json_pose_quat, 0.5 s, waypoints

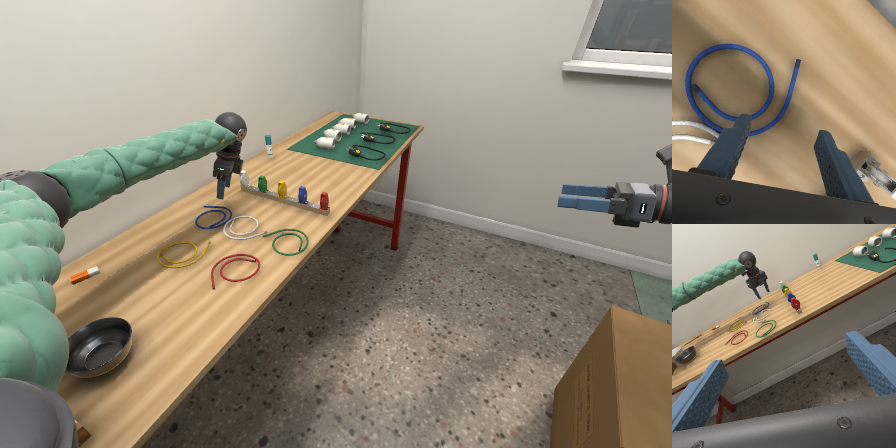R 860 -89 1065, 10 97 -20, 96 -15 -24, 110. L 808 794 875, -9 28 -96, 90 44 4, 60. Camera 142 44 1405, 72 38 -58, 46 -89 0
{"right": {"position": [0.860, -0.089, 1.065], "rotation": [0.477, -0.634, -0.446, -0.414], "gripper": 0.110}, "left": {"position": [0.808, 0.794, 0.875], "rotation": [0.114, -0.522, -0.840, -0.096], "gripper": 0.060}}

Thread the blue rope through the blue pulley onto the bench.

{"right": {"position": [0.860, -0.089, 1.066], "rotation": [0.477, -0.634, -0.446, -0.415]}, "left": {"position": [0.807, 0.800, 0.867], "rotation": [0.204, -0.588, -0.767, -0.158]}}
